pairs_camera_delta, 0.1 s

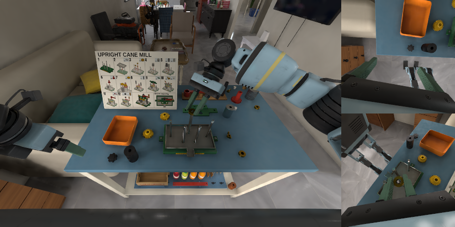R 82 -15 451, -44 86 27, -71 -52 48, 27. L -311 100 347, 2 54 84, 98 14 -11, 110. Base. Head 0 48. Camera 509, 0 -67 -74

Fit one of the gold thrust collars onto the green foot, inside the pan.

R: position x=+0 y=+3 z=+4 grip=-27 | L: position x=+0 y=+0 z=+0 | base forward=+0 left=+0 turn_left=+0.0
